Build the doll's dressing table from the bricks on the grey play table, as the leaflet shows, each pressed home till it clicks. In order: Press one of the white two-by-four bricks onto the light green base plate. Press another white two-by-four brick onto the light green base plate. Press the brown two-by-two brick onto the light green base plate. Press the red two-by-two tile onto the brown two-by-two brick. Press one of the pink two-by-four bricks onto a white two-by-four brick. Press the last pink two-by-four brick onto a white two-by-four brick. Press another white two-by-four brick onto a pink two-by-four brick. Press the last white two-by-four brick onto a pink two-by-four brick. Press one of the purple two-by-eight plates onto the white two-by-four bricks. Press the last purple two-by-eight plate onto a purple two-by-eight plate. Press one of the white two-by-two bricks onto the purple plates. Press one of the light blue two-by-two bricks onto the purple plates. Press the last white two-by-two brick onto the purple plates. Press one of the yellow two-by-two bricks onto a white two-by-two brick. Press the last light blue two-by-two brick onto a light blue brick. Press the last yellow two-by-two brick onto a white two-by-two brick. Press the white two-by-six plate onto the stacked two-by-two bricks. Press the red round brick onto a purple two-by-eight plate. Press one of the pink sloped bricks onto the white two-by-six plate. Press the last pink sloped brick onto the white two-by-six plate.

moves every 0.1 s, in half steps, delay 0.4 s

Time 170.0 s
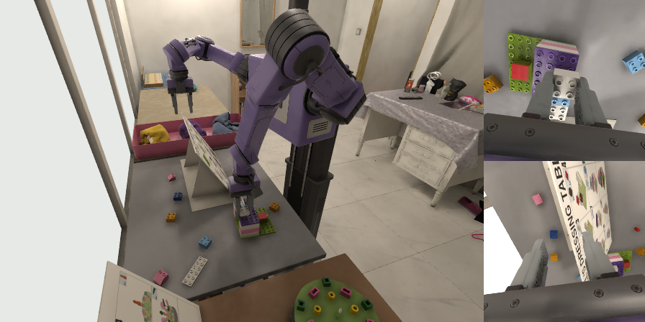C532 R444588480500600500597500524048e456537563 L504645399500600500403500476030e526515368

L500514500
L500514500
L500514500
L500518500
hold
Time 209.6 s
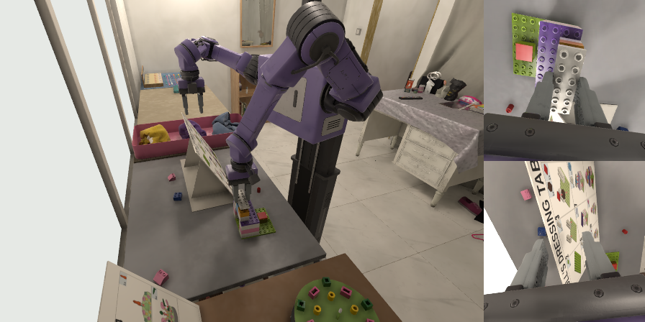C532 R454588479500600500595500530048e461537562 L502639407500600500403500476031e538512384

L501512498
L500512500
L500514500
L500518500
L500522500
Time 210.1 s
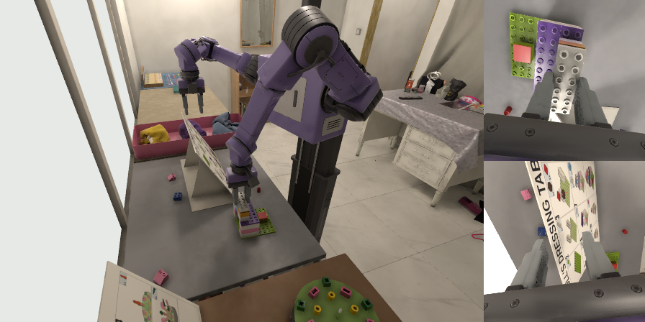C532 R454588479500600500595500530048e461537562 L502642408500600500403500476031e536514384

L500526500
L500530500
L500532500
hold
L500526500
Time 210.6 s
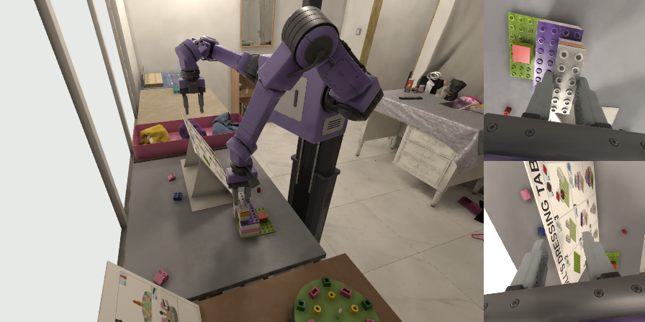C532 R455588479500600500595500530048e461537562 L502642408499600500403499476031e535514385

L500518500
L500508500
L500506500
hold
hold
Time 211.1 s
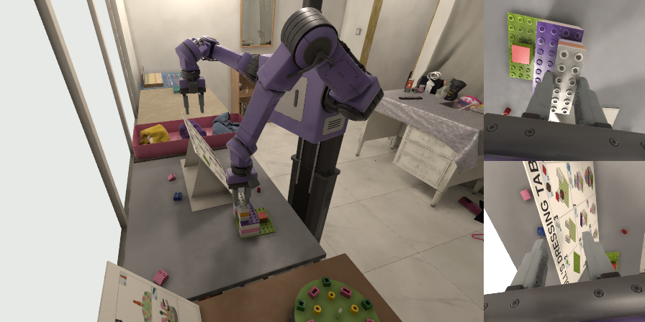C532 R455588479500600500595500530048e461537562 L502643408499600499403499476031e535514385

hold
hold
hold
L498500499
hold
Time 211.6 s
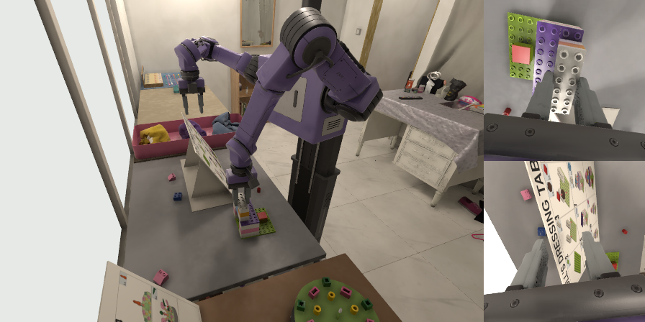C532 R454588479500600500595500530048e461537562 L502643408500600500403500476031e535514385

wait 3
R510516491500498500488 L502500501500500500510
R524534479500496500500 L502498501500500500509
R545564464500490500500 L503484499
R566584451500486500500 L503468493
R582602439500482500500 L507462473
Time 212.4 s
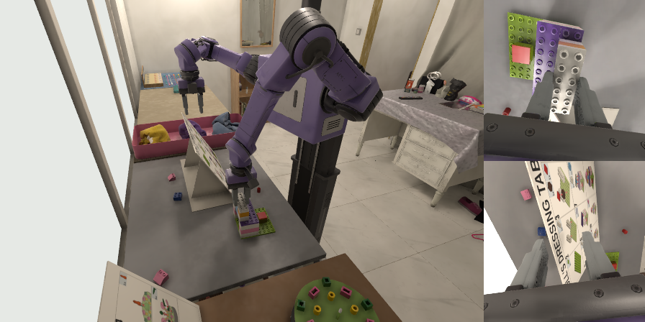C532 R454588479500600500595500530048e461537562 L501643407500600500403500476031e535514385

R595610431500480500500e452506402 L513466447
R603616428498478499500 L525478409
R610618427498478499500 L532484375500500500507
R621618433498476499500e461530354 L538490349
R632618442498476499500e469542344 L541494337
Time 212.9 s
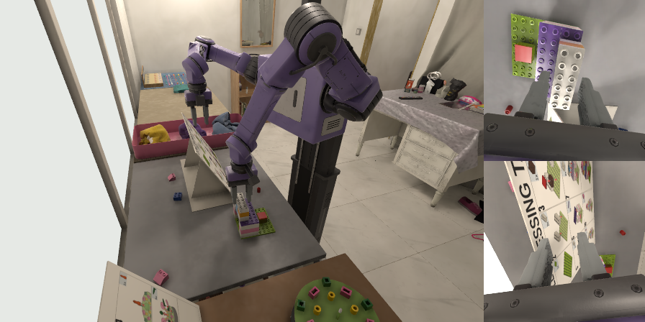C532 R462599472500600501593500536036e457536555 L502639406500600500403500476040e538512384

R640618458498476499500e482558343 L544496336
R646618476498476499500e495568344 L543498344
R644618488498478499500e507578352 L537498368
R639618493498478499500e523588356 L527498399e549518470
R627612496496480498500e534594371 L517498438e537518479
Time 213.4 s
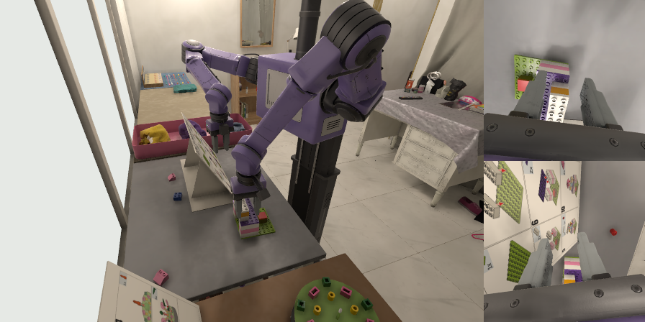C532 R484623459499600501587500550036e448540529 L507636383499600500403499476047e554512369

R611606498496484498500e541592391 Le520512489
R580590505498488499500e534580428
R549572507
R523546507
R508524506 L500500500501500498500
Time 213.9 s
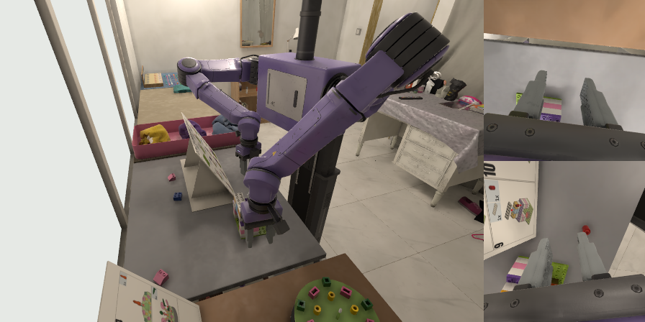C532 R511646455499600501578500563036e450555499 L514635358500600500403500476047e569517358

hold
hold
L500500500
hold
R499506502
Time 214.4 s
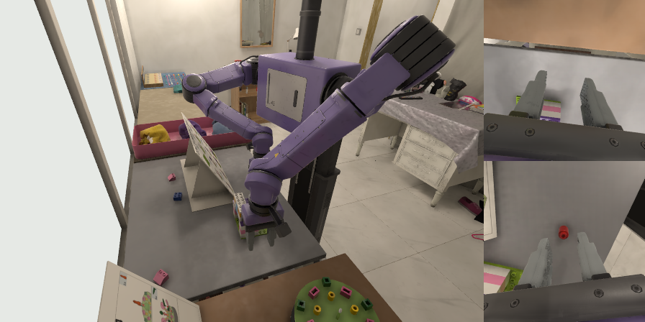C532 R522659456499600500575500567036e455566489 L514635357500600500403500476047e571518357

R497514501
R496526500
R496538500
R496542500
R497542501e501530507
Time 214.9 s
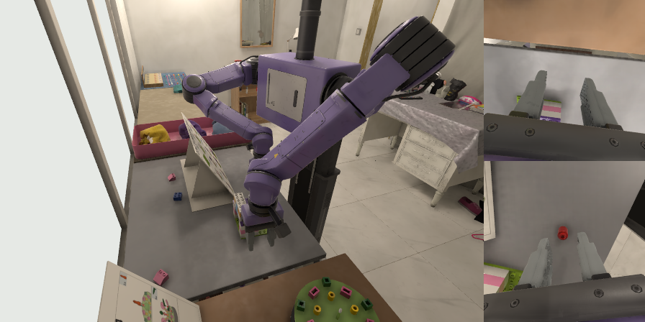C532 R522660456500600500575500567036e455567489 L515635357500600500403501476047e571518357

R499532502
hold
hold
hold
hold
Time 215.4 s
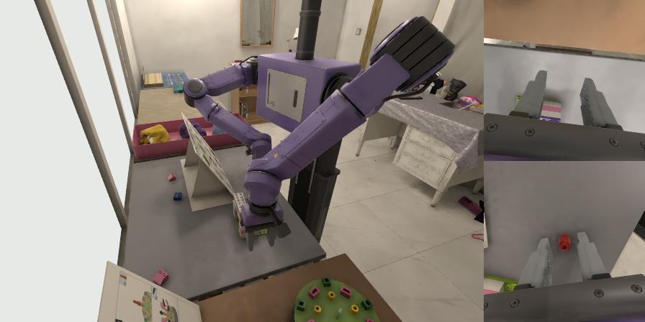C532 R521667456500600500575500567036e455571489 L514635357500600500403500476047e571518357

R500500500500500500465
hold
hold
hold
R500496500
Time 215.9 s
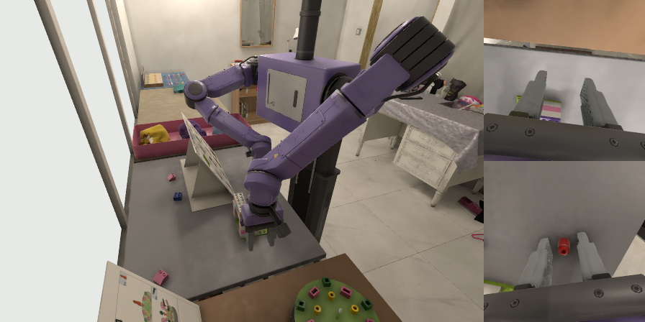C532 R521668457500600500575500567035e456573490 L514635357500600500403500476047e571518357

R500482500
R500462500500498500500
R498448495500492500500
R495442485500482500500
R487442469500472500500e495456496
R481442451500460500500e499458493
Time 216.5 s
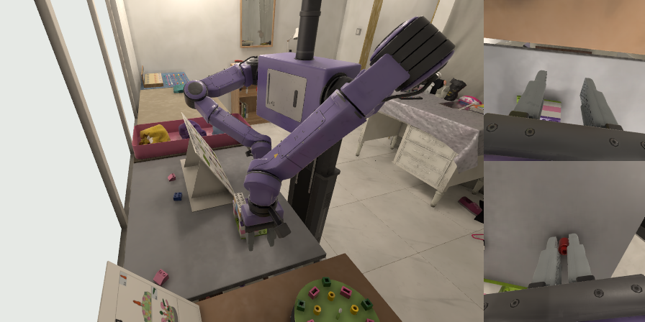C532 R521667457500600500575500567014e456572490 L514635357500600500403500476047e571518357

R473444430500446500500e499460493
R464446409500432500500e503466488
R458446392500420500500e507474483
R456448382501416498500e511486479
R458456387500424500500e515494474
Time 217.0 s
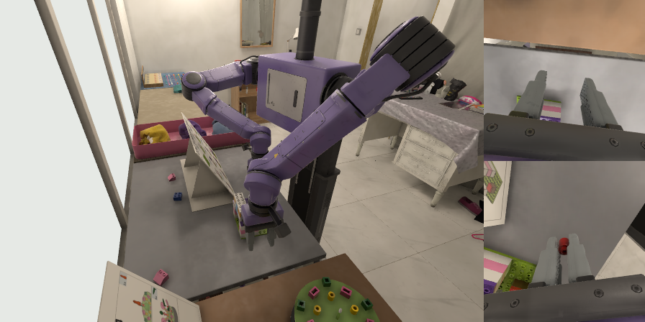C532 R519656451500600500563500578014e454564489 L515635357500600500403500476047e571518357

R462468402500438500500e514502476
R474490431498458499500
R484510459498474499500
R492516482
hold
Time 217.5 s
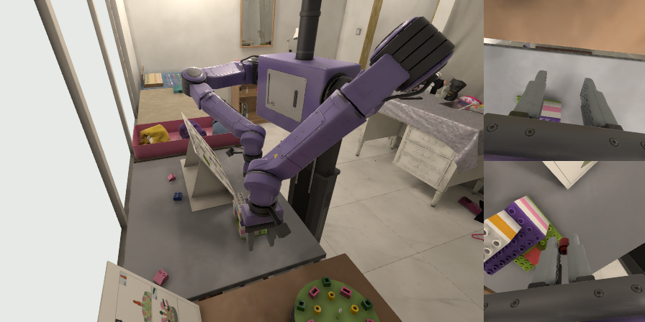C532 R511646430500600501516499599014e456559485 L514635357500600500403501476047e571518357

hold
hold
hold
R499506502
R497512501501500503500
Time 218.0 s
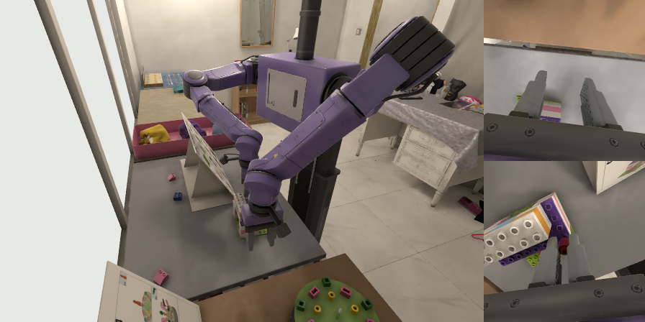C532 R508647423500600500501500600014e457561483 L514635357500600500403501476047e571518357

R497514501
R498512499
R500510500
R500510500
R500512500
R500512500
R500512500
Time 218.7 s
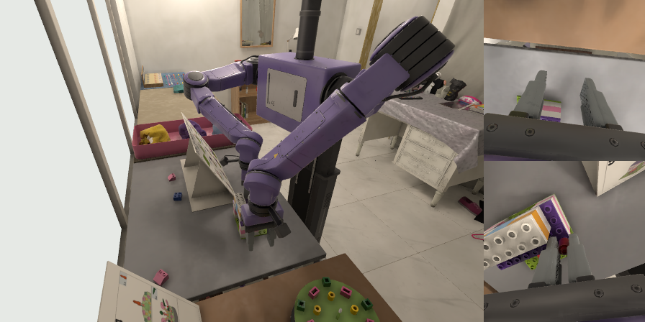C532 R508649423499600500501500600014e458562482 L514635357500600500403500476047e571518357

R500512500
R500510500
hold
R500506500
R500504500
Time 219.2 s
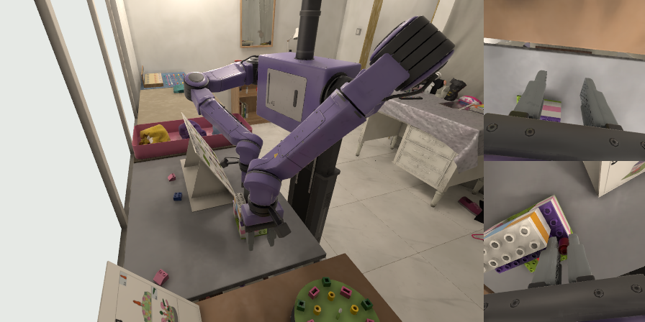C532 R508651423499600500501500600014e458563482 L515635357500600500403500476047e571518357

hold
hold
R500500500
hold
hold
hold
R500500500500500500510
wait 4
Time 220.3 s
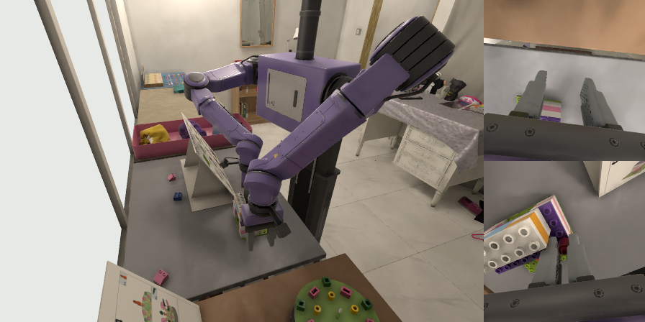C532 R508651423499600500501500600014e458563482 L514635357500600500403501476047e571518357

R500488500
R500472500
R500458500
R500452500
R500462500
R502476501e495492507
Re499502502
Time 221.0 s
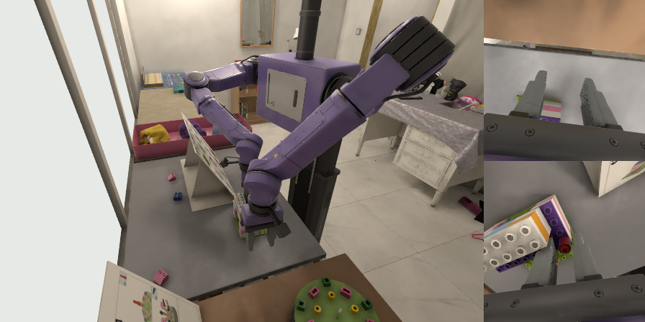C532 R508650423499600500501500600024e458562482 L514635357500600500403500476047e571518357

hold
R500500500
hold
Re502488496
Re511460485
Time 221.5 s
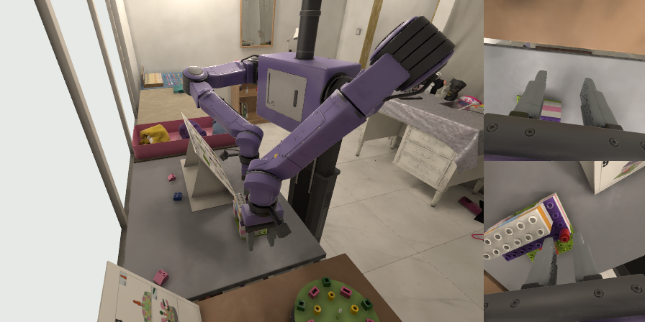C532 R508643423499600500501500600024e457558483 L515635357500600500403500476047e571518357

Re519430475
Re527410470
Re538404466
Re547406465
Re542424472
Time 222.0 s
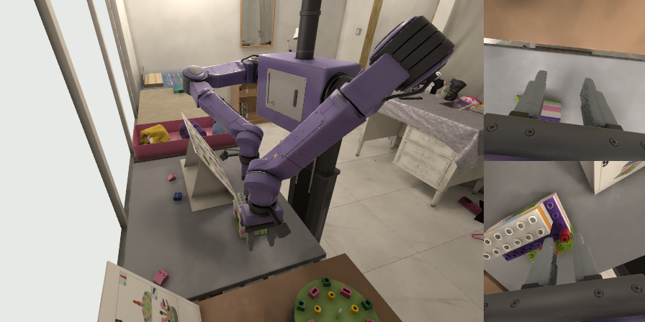C532 R508643423499600500501500600024e458556482 L514635357500600500403500476047e571518357

hold
hold
hold
hold
R488478508500498500527
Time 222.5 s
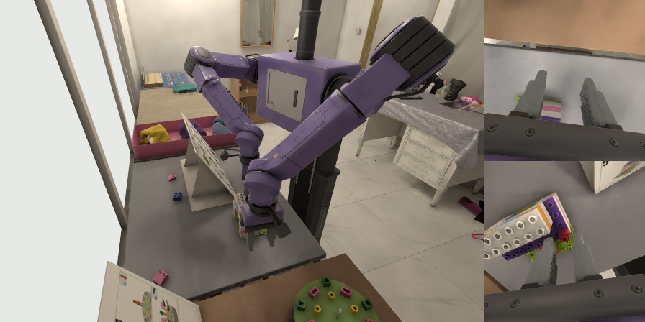C532 R508643423499600500501500600024e465539475 L515635357501600500403501476047e571518357

R476452516501496498500
R456416527499494497500
R443390537500492496500
R432368543500490496500e459436615
R428358548502488494500e463442627
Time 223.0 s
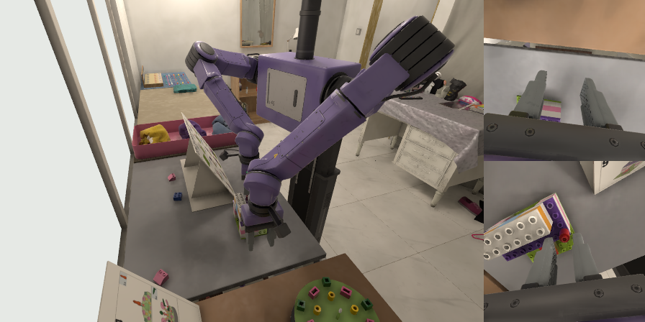C532 R508643423499600500501500600029e466536475 L514635357500600500403501476047e571518357

R423356550502488494500e468450634
R417360554502488494500e476460637
R402374564500486494500
R390392572502486494500
R376420581503486493500
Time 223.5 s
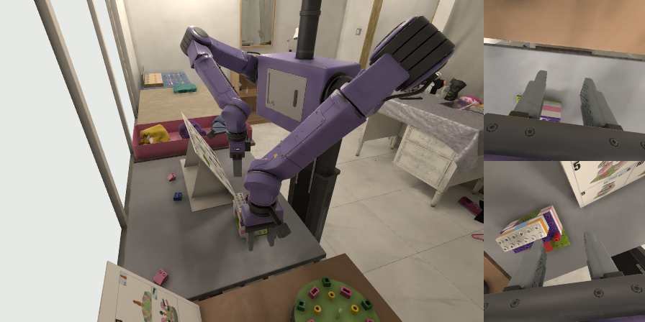C532 R497622430501600500496500600051e459524493 L514635357500600500403501476047e571518357

R365444587503486493500
R359468591503486493500e490540619
R355486594503484493500e492550607
R352496597502484494500e497552592
R352502597502486494500e502548579
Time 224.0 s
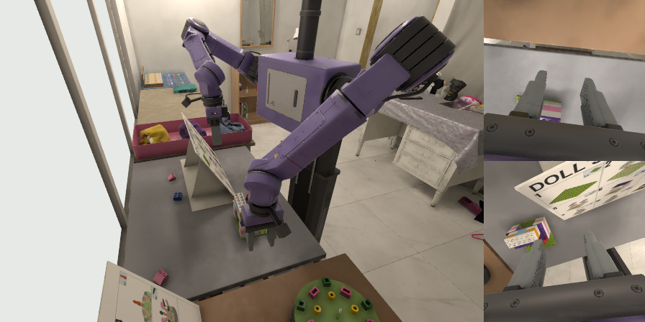C532 R478598442505600500487500599051e455519520 L515635357500600500403500476047e571518357

R352506597504486495500e502546564
R354514596504486495500e502542548
R366534588504486495500
R382558577504486495500
R408588561504488495500
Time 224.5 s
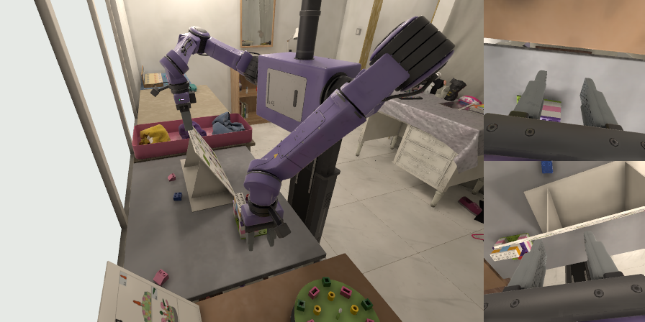C532 R449594460510599502477501597051e454528542 L514635357500600500403500476047e571518357

R432614545504488495500
R460640529503488497500
R479658515502488496500e479564478
R492670508502488496500
R498676506502488496500
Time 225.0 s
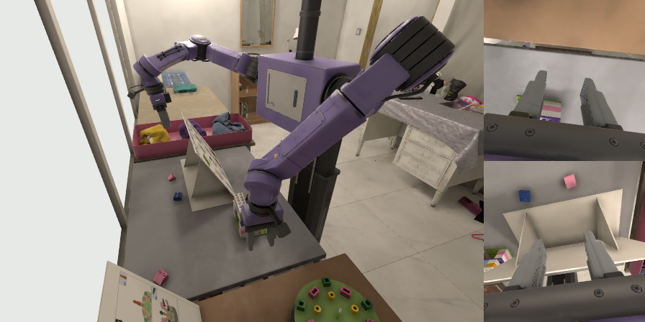C532 R425601476514599504468501595051e454536548 L514635357500600500403500476047e571518357

R500676504503488497500
R501668503503490497500
R502644501501492498500e490564457
R502616501e494556467
R502574501e497542481
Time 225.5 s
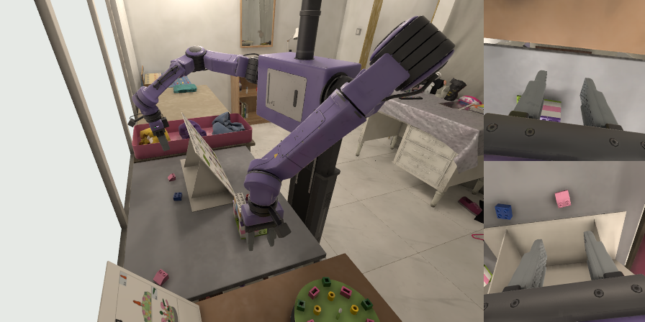C532 R419630479518598507461500592051e450548544 L514635357500600500403500476047e571518357

Re499520491
hold
R500504500
hold
hold
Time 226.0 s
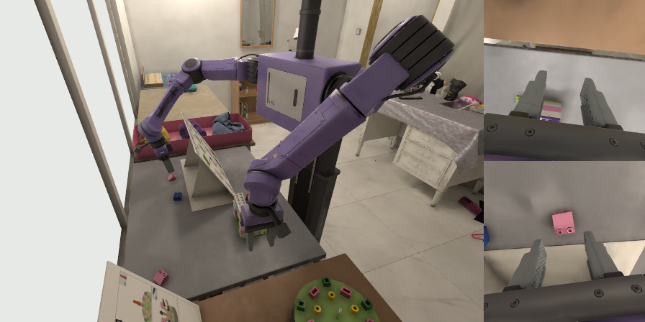C532 R419657480519598509456500590051e447559535 L514635357500600500403501476047e570518357

R497510501
R496520500
R496536500
R498544499
R498546499
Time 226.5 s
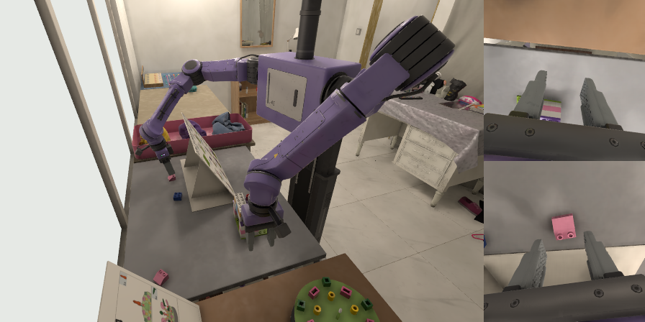C532 R420659480519598509456500590051e447560535 L514635357500600500403500476047e570518357

R500540500
R500526500
hold
hold
hold
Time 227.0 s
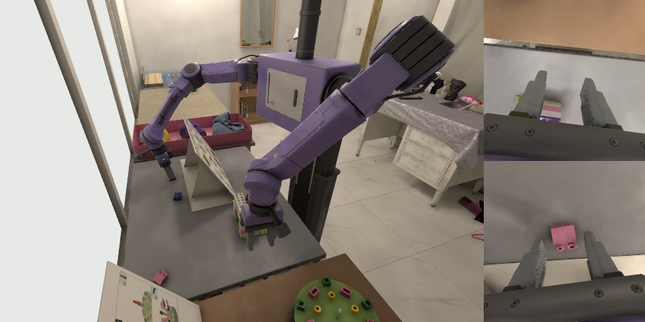C532 R419665480519598509456500590051e447563532 L514635357500600500403500476047e570518357

hold
R500500500500500500460
R500500500500500500460
R500500500500500500460
R500500500500500500490
R500486500500500500490
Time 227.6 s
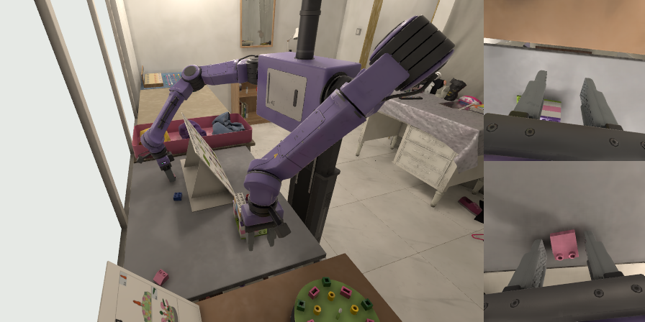C532 R419668480519598509456500590051e447565531 L514635357500600500403500476047e570518357

R500464500500500500490
R500428500500506500500e500466530
R500392500501514498500e504448543
R501362498501524498500e505438552
R501344498501532498500
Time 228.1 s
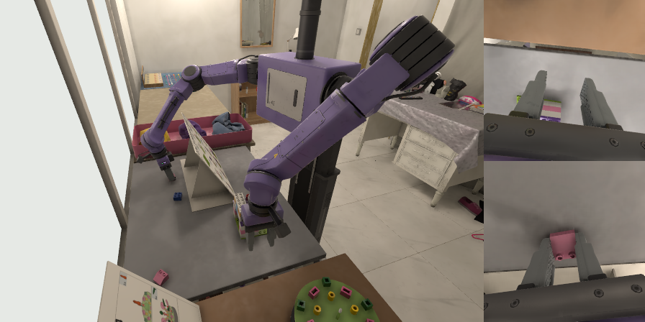C532 R419668480519598509456500590031e447565531 L514635357500600500403501476047e570518357

R503336499501538498500
R502332496501542498500
R503332497501544498500
R504332495501546498500e521440537
R513338490501548498500
